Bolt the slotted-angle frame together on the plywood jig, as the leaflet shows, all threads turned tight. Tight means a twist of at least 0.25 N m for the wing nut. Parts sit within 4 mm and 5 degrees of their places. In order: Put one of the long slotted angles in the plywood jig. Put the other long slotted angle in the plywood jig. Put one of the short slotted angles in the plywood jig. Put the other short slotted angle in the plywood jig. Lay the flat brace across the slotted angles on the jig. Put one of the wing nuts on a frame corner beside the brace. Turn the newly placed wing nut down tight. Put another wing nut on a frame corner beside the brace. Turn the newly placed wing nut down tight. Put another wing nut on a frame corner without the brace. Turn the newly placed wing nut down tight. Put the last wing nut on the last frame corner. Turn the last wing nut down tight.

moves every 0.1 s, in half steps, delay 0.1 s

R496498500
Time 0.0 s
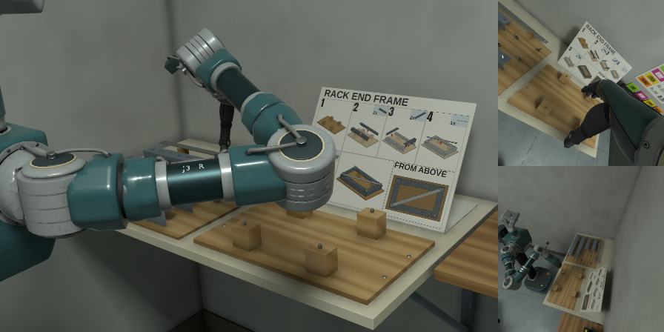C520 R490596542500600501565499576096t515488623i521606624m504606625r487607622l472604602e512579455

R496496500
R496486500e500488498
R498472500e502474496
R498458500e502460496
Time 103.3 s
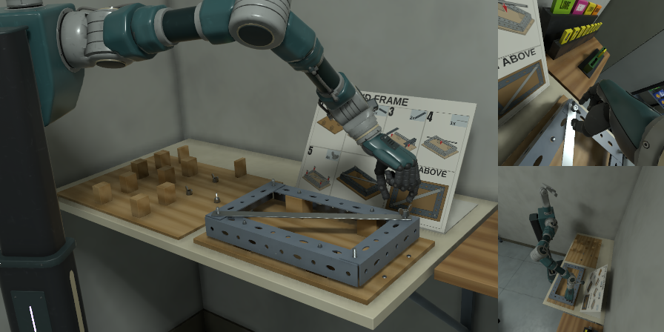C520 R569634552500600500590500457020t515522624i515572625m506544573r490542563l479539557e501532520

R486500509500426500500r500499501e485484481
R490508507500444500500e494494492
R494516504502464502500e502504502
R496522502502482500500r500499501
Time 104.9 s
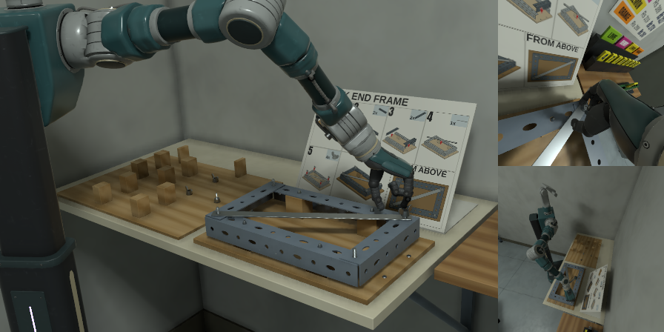C520 R567640554500600500600500509020t515522624i515572625m506543574r490541566l478539559e498530515

R531500478
R514500461
R485500451
R457498456
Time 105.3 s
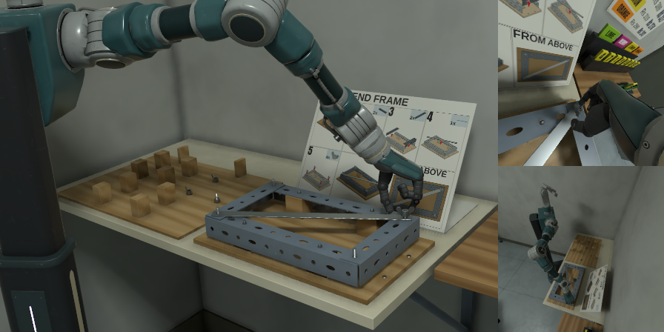C520 R571640549500600500600500509020t515522624i515571625m506544574r490541566l478539559e499530517

R445498475
R450500507i500495500
R470502536i500493499
R501502554i501492499
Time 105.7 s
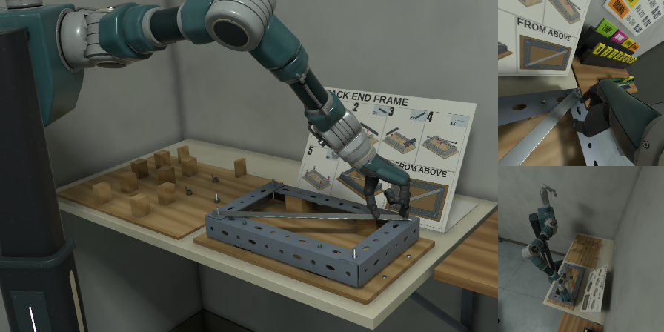C520 R562640545500600500600500509023t515522624i514576626m506544574r490541566l478539559e493530508

R525502557i501492499
R542500540i501494500
R545500518
R533502482i500504501e511504517
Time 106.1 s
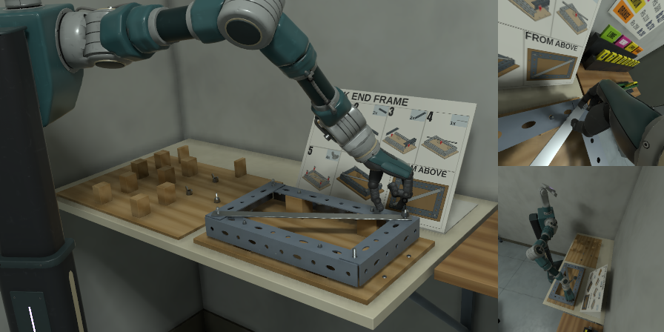C520 R568640553500600500600500509016t515522624i515564624m506543574r490541566l478539559e498530515

R510500457i500507501
R479498447i499507501
R455498454i499506501
R447500475i499502500
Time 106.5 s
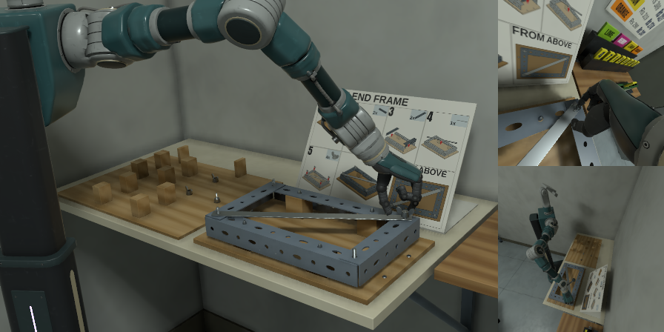C520 R569640548500600500600500510022t515522624i516574626m506544574r490541566l478539559e498530514

R448502503
R472502536i500492499
R499502554i500491499
R527502555i501491499
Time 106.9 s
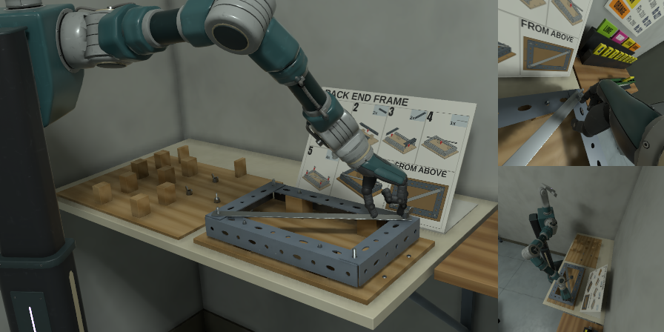C520 R562640547500600500600500508022t515522624i514575626m506544574r490541566l478539559e493531508

R542502542i501493500
R543502514
R533502484i500505501
R508500458i500507501
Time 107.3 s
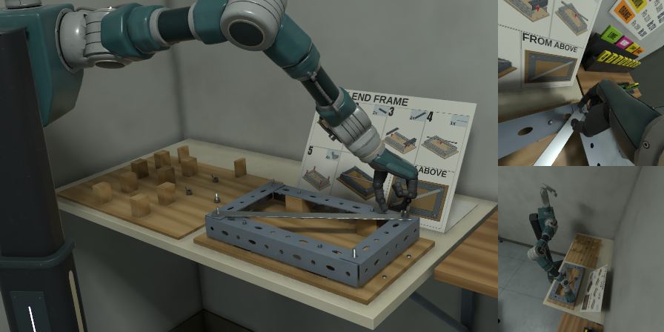C520 R570640553500600500600500509016t515522624i516563624m506543574r490541566l478539559e499531516

R479498447i499508501e480500469
R455498456i499507501e469504454
R442500473i498503500
R450502507i499496499
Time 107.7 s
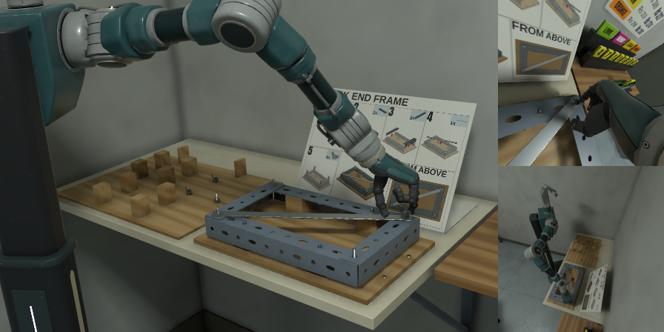C520 R566640545501600500600499509024t515522624i515579626m506544574r490541566l478539559e495531511

R470502538i500492499
R503502556i501491499
R529500556i501491499
R544500538i501493500
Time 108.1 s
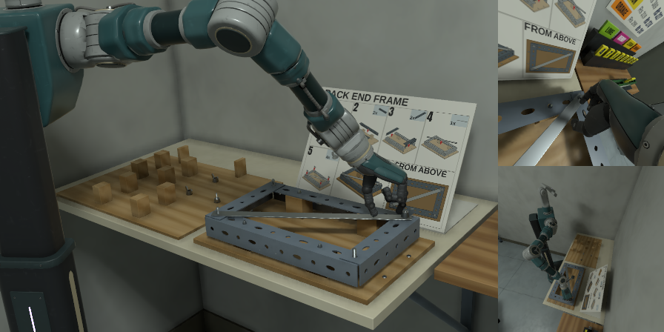C520 R564641550500600499600500508020t515522624i514571625m506543574r490541566l478539559e494532509

R545500516i501499501
R529502480i500504501
R506500456i500506501
R475498447i499506501
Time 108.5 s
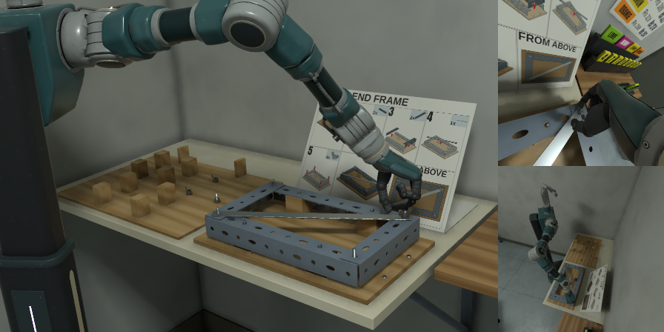C520 R571641552500600500600500509017t515522624i516566625m506544574r490541566l478539559e499532516

R453498455i499505501
R447500479e470508458
R450502509i499494499
R474502540i500492499
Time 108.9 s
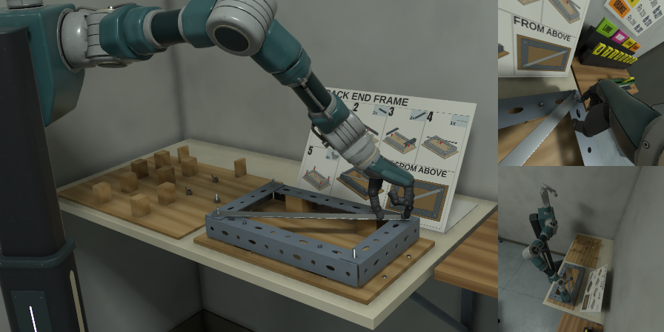C520 R564641545501600500600499509023t515522624i515578626m506544574r490541566l478539559e493532508

R503502556i500491499
R529502554i501492499
R544502538i501494499
R543500510i501499500
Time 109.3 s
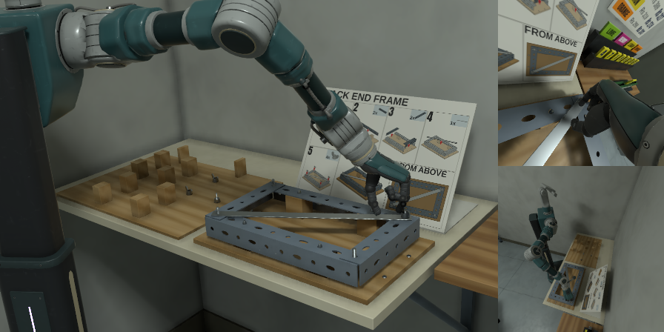C520 R566641552500600500600500508017t515522624i515565624m506543574r490541566l478539559e496533511

R531500478i500505501
R502500460i499506501
R478500457i499507501
R476498469i499506501
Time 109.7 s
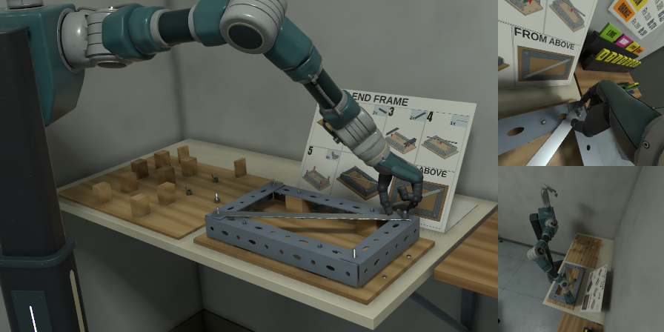C520 R570641550500600500600500510019t515522624i516569625m506544574r490541566l478539559e498532515

R487500479i498502501
Ri498498500
Ri498496500
R495502486t500502500i498498499
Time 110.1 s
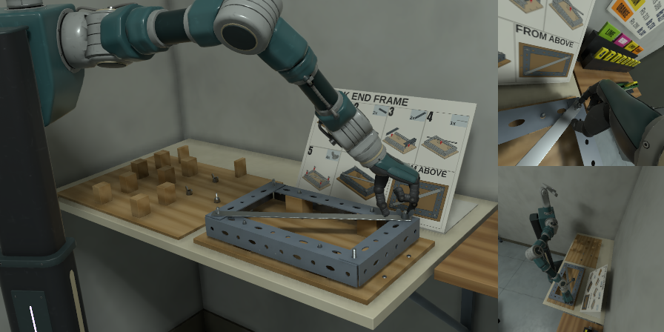C520 R569641548500600501599500511022t515522624i517576626m506544574r490541566l478539559e496532512

R499502490498504498500t500508500i498498499
R506502494498504496500t500501500i499495499
R510500497500504496500t500504499i499491498m500500499r500500499l501500499
R510500499498504496500m500500497r500500497l501500498
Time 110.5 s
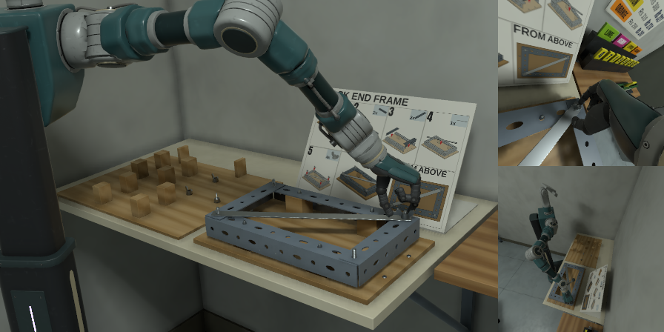C520 R570641548502600501599498510017t515526624i517572625m506544574r490541566l478539559e496533512

R506500502498504496500t500504499i499494499
R504498502500504496500m500500497r500500497l500501498
R502498502t501504500i500497500m500500498
R502498502500504498500t501505499i500496499m500500498r500501498l500501498
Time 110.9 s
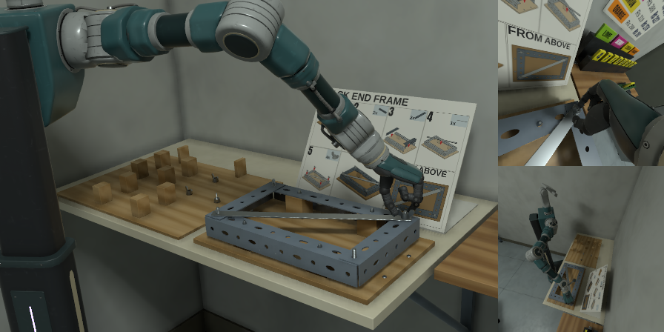C520 R572641549504600501600496508010t515529623i516565624m506544570r490541563l479540557e497535512

R500498504500516498500t501507499i500495499m500500497r500501498e504514504
R498498504500532498500t501508498i500494499r500501498l500500498
R498498502500548498500t502509498i500493499m500501498r500501498l500500498
R498498502498558498500t503511498i501491498m500501498r500501498
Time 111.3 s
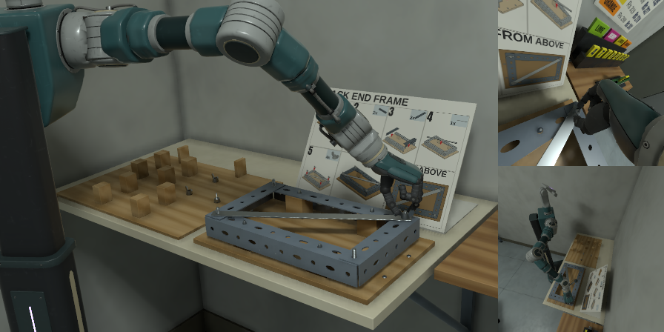C520 R572641549505600500600495492007t513531623i516562624m506544567r490542560l478540554e497537512

R498498504498562500500t503512497i501490497r500500498l500501499e522524531
R496498502500562500500t504513496i501489496m500500498r500500498l500501499
R496498502500560500500t505514496i501487496l500501499
R496498502498558500500t505508498i500492498
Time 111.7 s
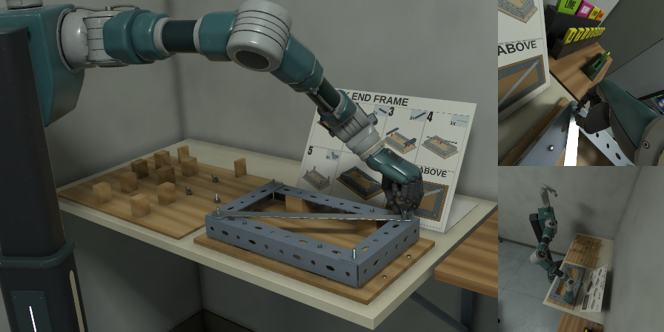C520 R572641550505600498587495450004t510534623i517561624m506544565r490542558l478541553e500541516

R496498502500558500500t505502500i499497499m500500501l501500500
R496498500500558500500t506503500m500500502r500500502l501499502
R494498498500556500500e521520553
R494498498498554500500t508504500i499496499m500500503r500499503l500499502
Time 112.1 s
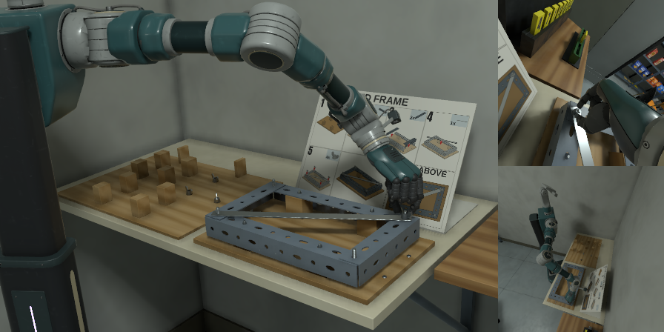C520 R573641550503600496559495420004t507534623i517561624m506544566r490542559l479541553e505543526

R494498498498552500500t508505500i499494499r500499501
R492496498498552500500t509506499i499493498m500500501e524500567
R490498499500550500500t510508499i499492498m500500499l500500499e522500567
R490498499500548502500t511510498i500490497m500500498r499501499e518504565
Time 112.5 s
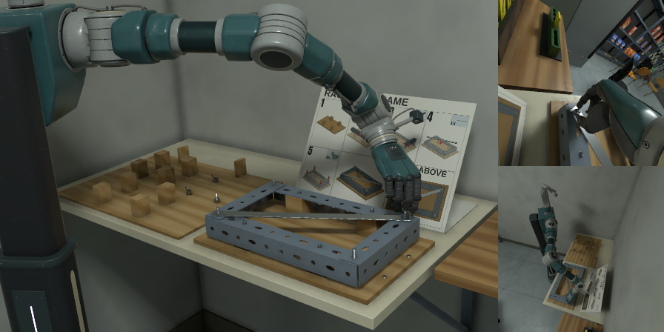C520 R573641550503600495527494404004t505534622i518561625m506544568r490541560l478540555e509545536

R490498499500532502500t511511498i499490497m500500498r499501498l500501498
Ri499489497m500500497r500501498
R488498499t512509499i498490497r500501497l501501498
Rt512507500i498492498m500501498l500501498
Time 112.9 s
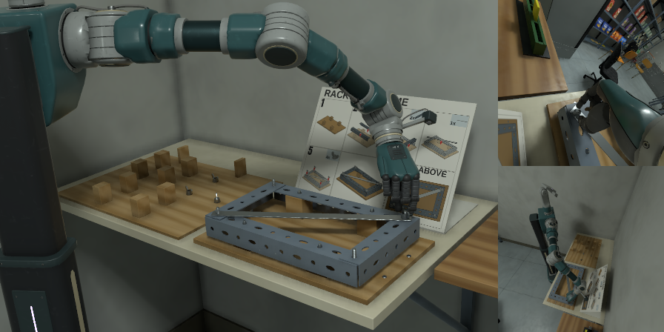C520 R574641550502600494510494401003t503534622i519560625m506544565r490542558l478541553e511545543

R488498499500496502500t512504501i498496499
R488500499500466502500t512503501i497497499m500500501r500500501l500500501
R488500499500430504500t511502500i498498499m500499502
R488500497500412504500t510500500i498499499m500499504l501498502
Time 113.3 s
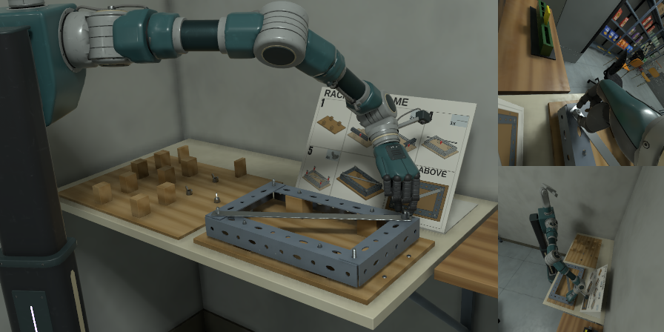C520 R573641550503600494527494404004t506534623i517561625m506545564r490543557l478542552e510544540

R490496497500412502500t507496501i499503500m500499505r500498506l500499502
R494472498500442502500t504493501i499506500r500499504l500499504e477480445
R494446502i498506500l500499503e479488455
R491424511502500500500m500500502r500500502
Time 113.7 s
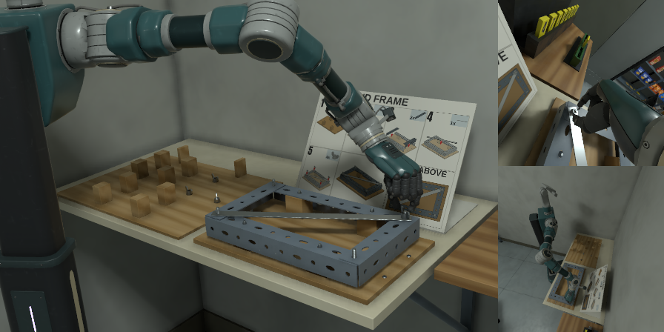C520 R572637549504600495569494428010t515529624i516565625m506543569r490541562l478540555e505539526

R479418523502510500500t500498500i499501500m500500502l500500502
R451444553500526500500m500500502r500500502l501500502
R422478582500540500500m500500502r500500502
R408500603500548500500m500500502l501500502e531528560
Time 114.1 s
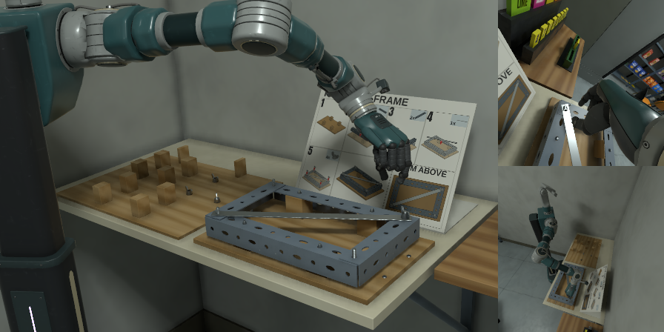C520 R565624557503600496560495420014t515527624i515568625m506543571r490541564l478539558e502536520

R406504605502550502500m500500502e532532570
R404504604502552502500m500500502r500499501l500500501e530528578
R403506600500552500500
R402506602500552500500
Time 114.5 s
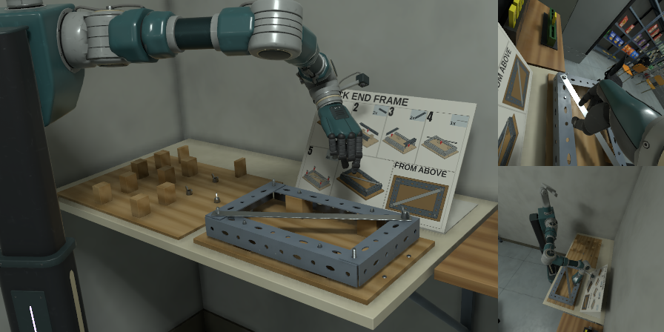C520 R545624578502600496527496404014t515526624i515568625m506543574r490541566l479539559e508541533

R404504602502550502500
R404504602502550502500
R403504600502552500500
R401504600502552500500
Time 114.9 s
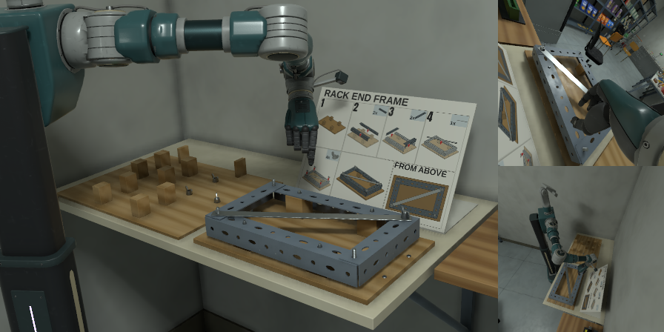C520 R525625599500600497491497401014t515526624i515568625m507543574r490540566l479539559e512545551

R403504600502552500500e501510584
R403506600502552500500
R403504600504552500500
R401506598504552500500
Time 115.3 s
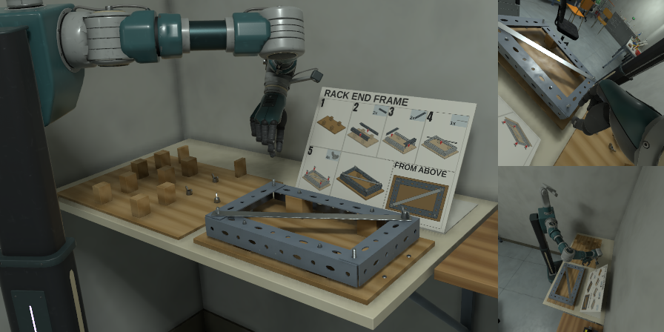C520 R506626619499600497455497411014t515526624i515568625m507543574r490540566l479539559e512548569

R401504598502552498500
R401504598502552498500
R401506600504552500500
R403506600504552500500
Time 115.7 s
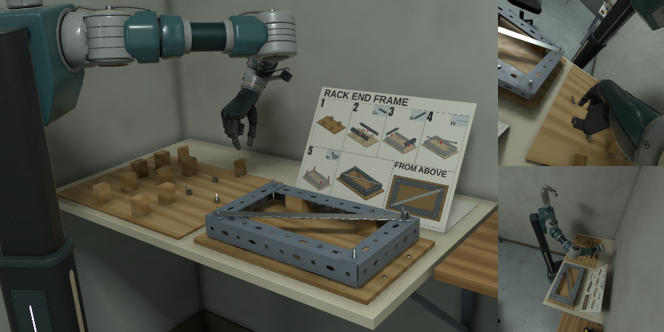C520 R485627640500600498426499433014t515526624i515568625m507543574r490540566l479539559e509551583

R405510597502552498500
R415536585502546498500e471518560
R430566568504536498500
R458584540504522500500
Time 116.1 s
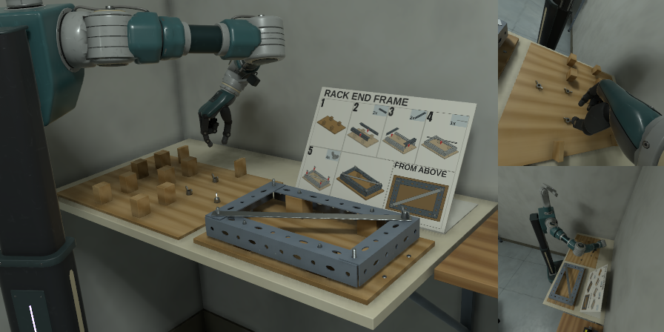C520 R467632659500600499408500462014t515526624i515568625m507543574r490540566l479539559e503555597

R483588513
R496572500
R498550498
R498524498
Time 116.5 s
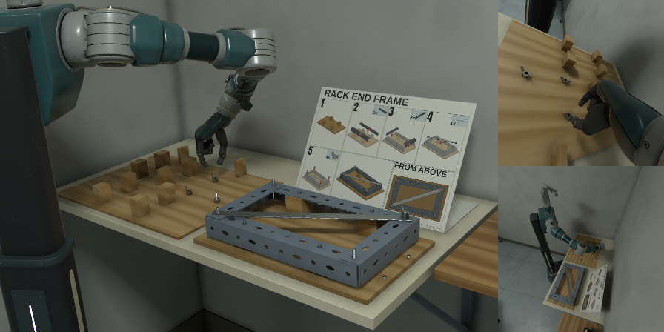C520 R464648663500600500405500468014t515526624i515568625m507543574r490540566l479539559e499563603

hold
hold
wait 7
R498498496
hold
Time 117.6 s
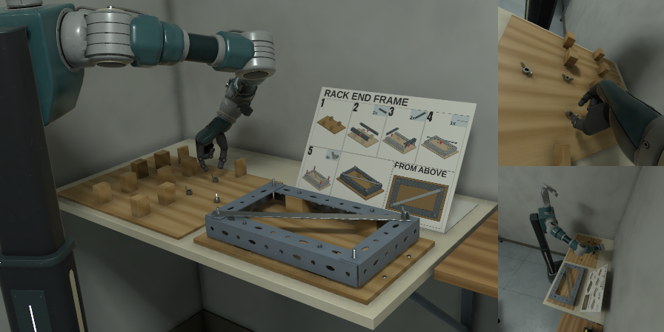C520 R464650663500600500405500468014t515526624i515568625m507543574r490540566l479539559e498564603

hold
hold
R498514498
R498530496
R498536496
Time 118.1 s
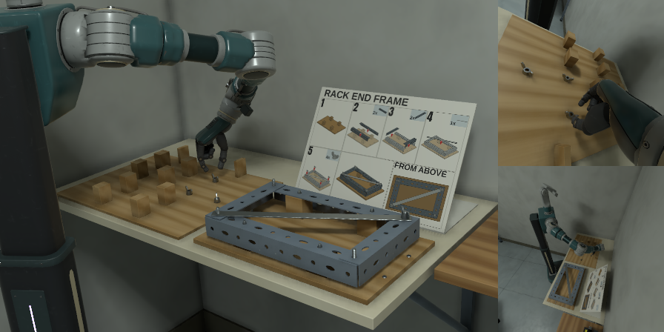C520 R464651662500600500405500468014t515526624i515568625m507543574r490540566l479539559e498565603

R498530498
R496516498
hold
hold
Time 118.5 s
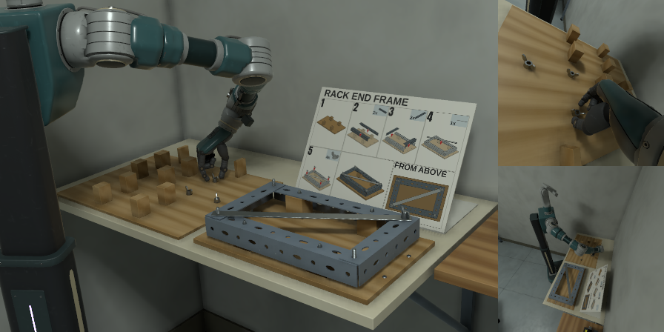C520 R464657662500600500405500468014t515526624i515568625m507543574r490540566l479539559e496568604

hold
Rt500502500i500498500
Rt500505500i501495500
hold
Rt500504500i501495500
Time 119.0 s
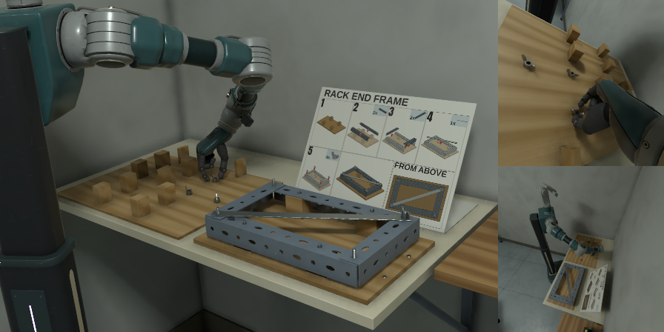C520 R464657662500600500405500468010t515529624i515565625m506543574r490540566l479539559e496568604

Rt500504500i500496500
Rt500504500i500496500
Rt500499500i500499500
Rt500504499i500496499m500500499r500500499
Rt500507498i501493498m500500497r500500497l500500497
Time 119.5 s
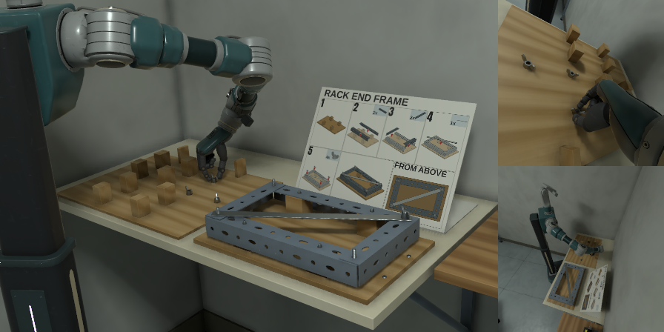C520 R464657662500600500405500468005t515532625i516561626m506543574r490540566l479539559e496568604

Rl501500497
Rt500508498i501493498m500500497r500500497
Rt501507498i501493498m500500497r500500497l501501498
Rm500500497l500500498
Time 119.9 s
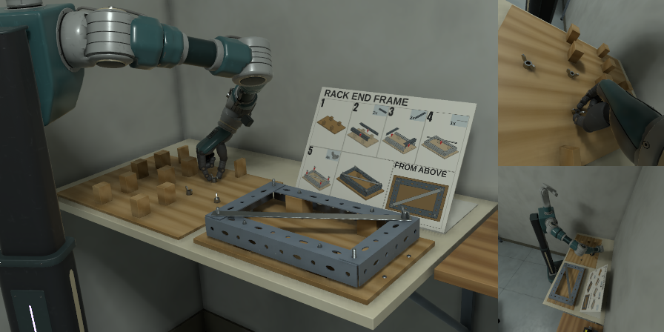C520 R464657662500600500405500468004t515533624i516560625m507543571r490540563l479539557e496568604

Rm500500497r500500497l500500498
Rm500500497l500500498
R498496498
R498482498m500500497r500501498l500501498
